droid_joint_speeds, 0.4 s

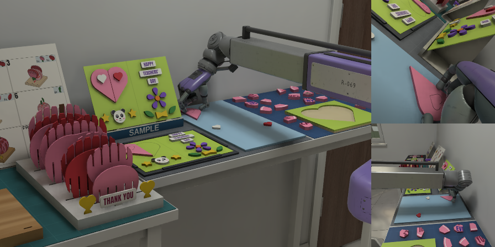R joints 20 88 313 37 -90 -94, 814 -162 2, 0 0 -100, 30 96 0, 23, tips 16 18 107, 16 79 106, 7 33 73, -8 29 66, -17 31 59. Torso joints 546. Base. Camera -303 1308 601, 58 -75 -33, -78 -62 2

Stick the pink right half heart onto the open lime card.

[0.01, 0.06, -0.058, 0.00, -0.05, 0.03, 0.91, 0.000, 0.002, -0.002, 0.000, 0.000, 0.000, -0.002, 0.000, -0.003, 0.001, 0.000, -0.004, 0.000, 0.000, 0.000, 0.000, 0.000, 0.000, 0.000]
